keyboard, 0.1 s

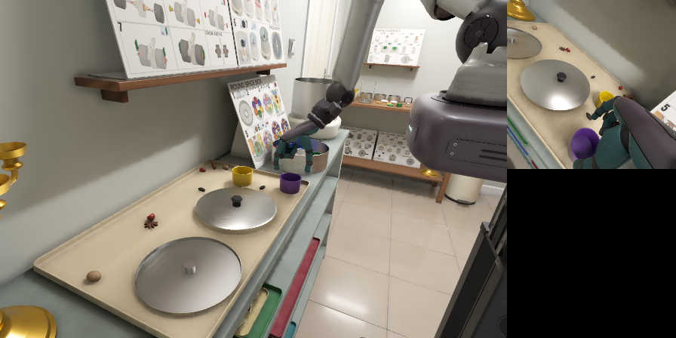R 123 317 754, -1 98 -17, -100 0 10, 48, tips 15 3 125, 15 90 126, 6 43 74, -10 40 66, -22 39 59. Base. Camera 400, 2 40 92, 100 -4 0

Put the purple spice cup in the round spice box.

> a1 f8 x6 thumb 0 10 0 index 0 -9 0 middle 1 0 -1 little 0 0 -1
